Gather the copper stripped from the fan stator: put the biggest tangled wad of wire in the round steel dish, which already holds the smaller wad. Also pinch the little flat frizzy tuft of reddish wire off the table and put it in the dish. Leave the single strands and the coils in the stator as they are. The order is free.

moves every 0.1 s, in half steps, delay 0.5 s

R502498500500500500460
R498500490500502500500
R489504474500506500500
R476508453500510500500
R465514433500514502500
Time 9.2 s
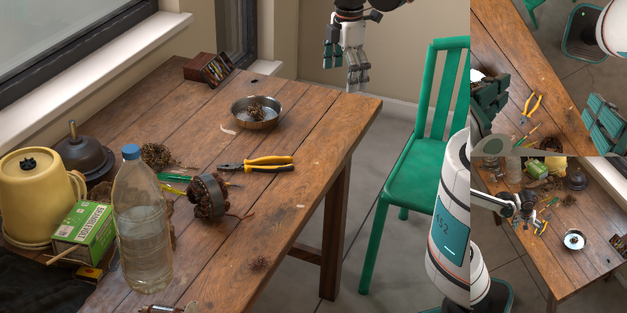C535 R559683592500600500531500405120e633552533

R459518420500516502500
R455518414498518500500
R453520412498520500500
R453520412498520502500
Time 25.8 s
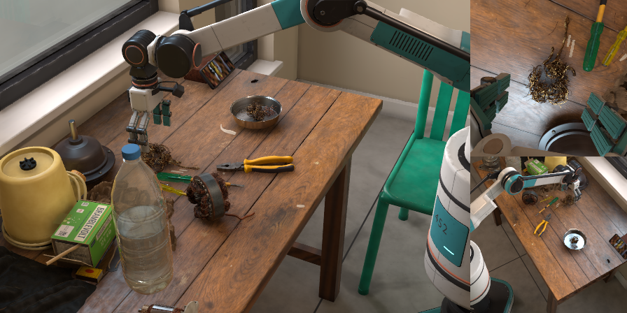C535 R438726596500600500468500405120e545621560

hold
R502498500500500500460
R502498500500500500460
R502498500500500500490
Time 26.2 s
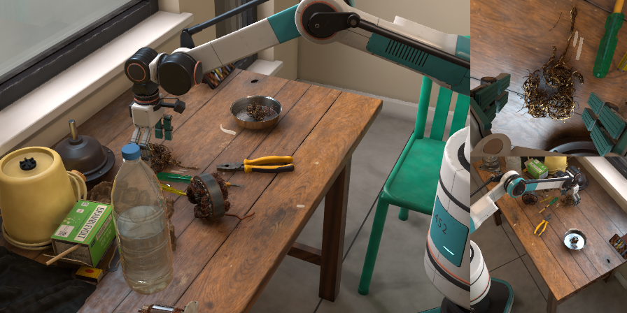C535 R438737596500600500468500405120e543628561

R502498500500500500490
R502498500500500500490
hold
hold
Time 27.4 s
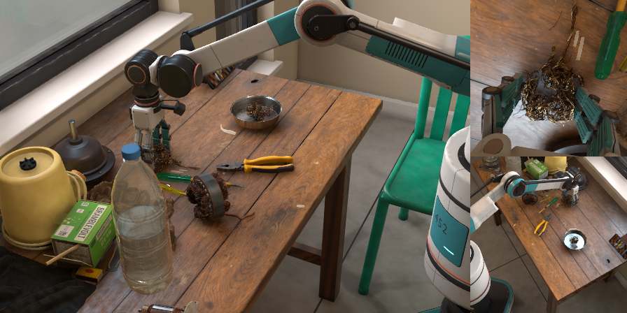C535 R438737596500600500468500405088e543628561

R578474557
R582490561
R584494561
R584496559
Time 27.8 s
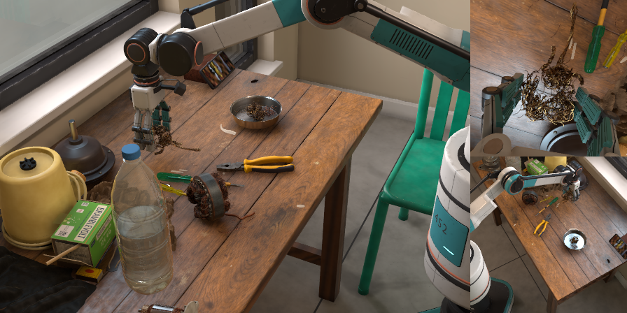C535 R440722598500600500468500405088e547617561

R584496561
R584496561
R584496561
R584496561
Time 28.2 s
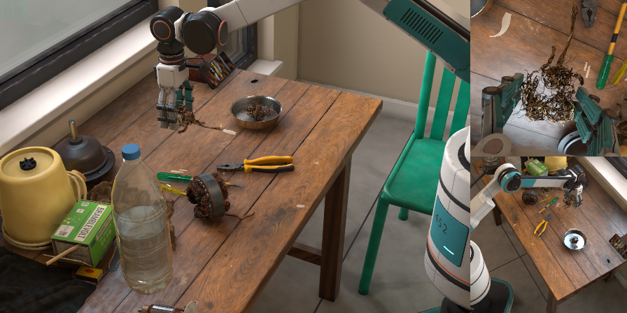C535 R456715610499600500468499405088e556603566

R586498561
R584502561
R580510557
R562530546
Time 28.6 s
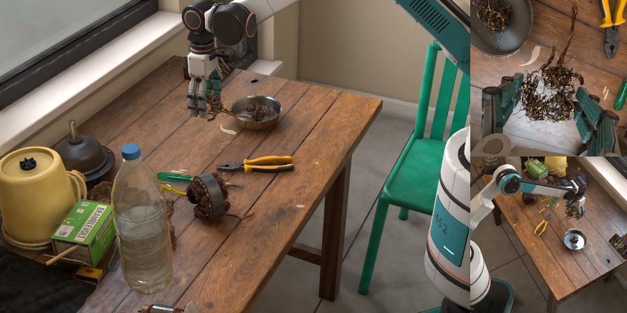C535 R475715624499600500468499405088e565595572

R543544530
R523540515
R508526504
R502512498
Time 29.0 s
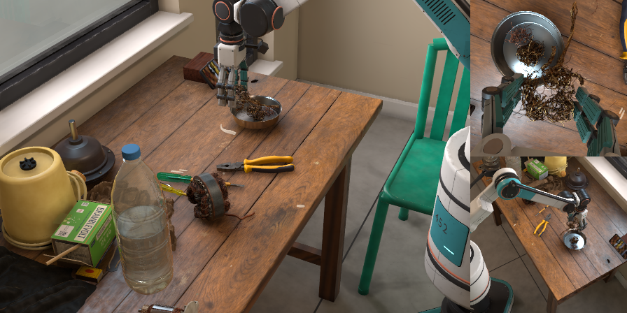C535 R493716637499600500468499405088e573591578

R502500498
hold
hold
R502498500502500502531
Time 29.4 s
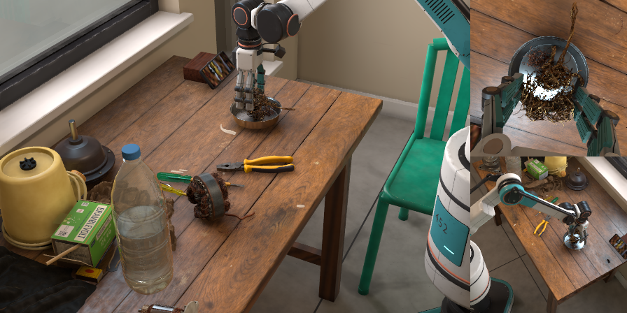C535 R503724645500600500468500405088e575594583

R502494500
R502480500500500500500
R502458500
R502430498
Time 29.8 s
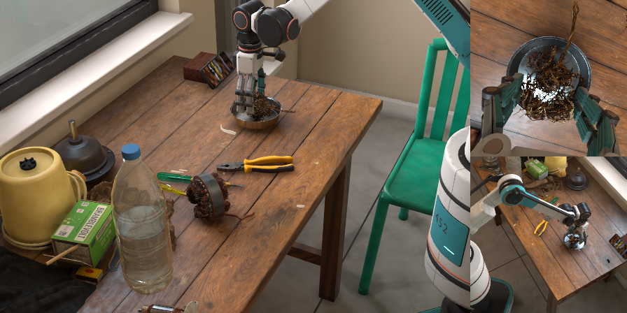C535 R503726645500600500468500405088e574595584

R502410498
R502404498
R502408498
R502428498
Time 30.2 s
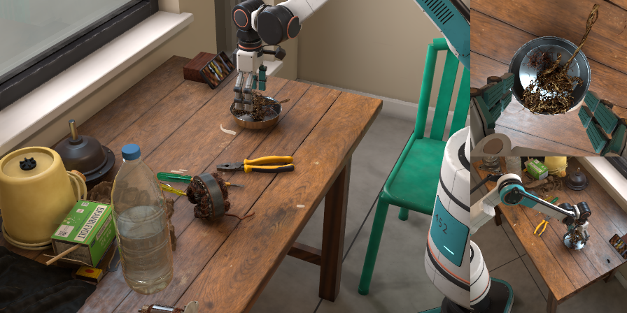C535 R503724645500600500468500405119e575594583

R502452500
R502474500
hold
hold
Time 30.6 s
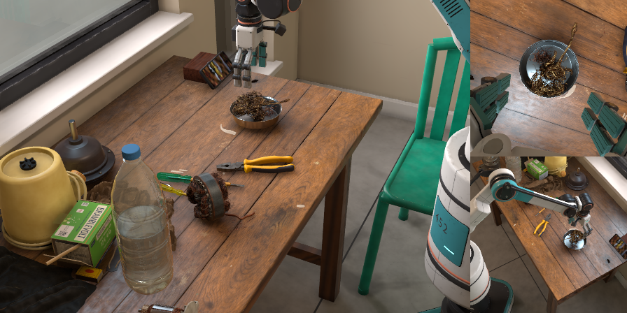C535 R503705645500600500468500405119e580585579

hold
hold
hold
R504498498
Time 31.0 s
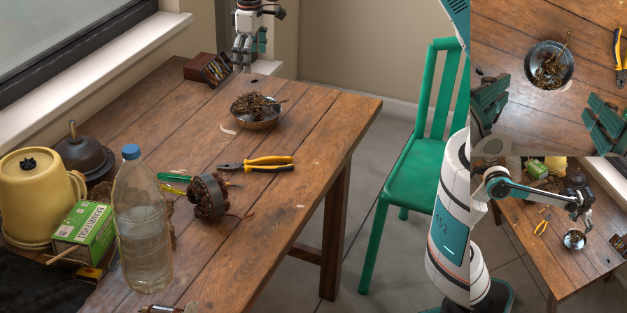C535 R503696645500600500468500405119e584580576

hold
hold
R502496498
hold
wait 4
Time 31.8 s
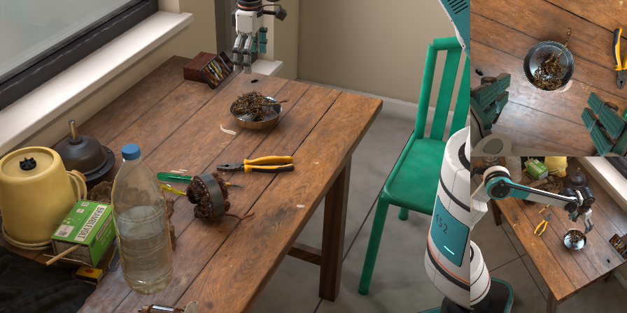C535 R503696645500600500468500405119e584580576

hold
hold
hold
hold
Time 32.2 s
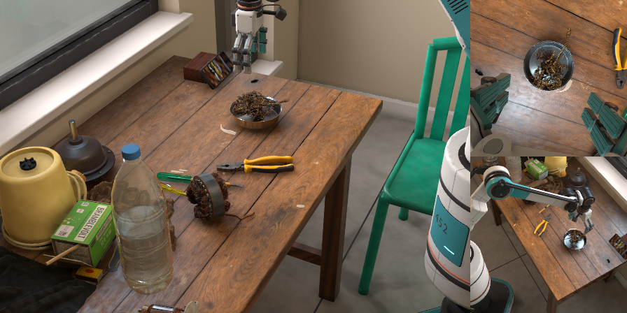C535 R503696645500600500468500405119e584580576

hold
hold
hold
hold
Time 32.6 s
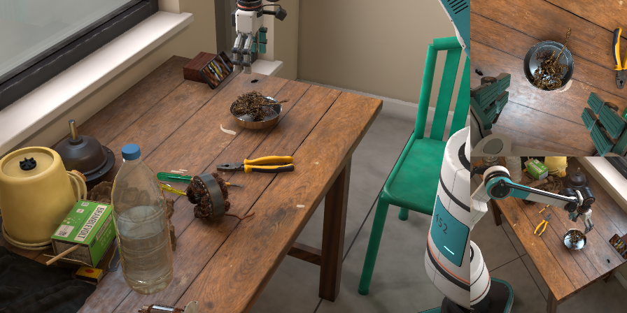C535 R503696645500600500468500405119e584580576

done
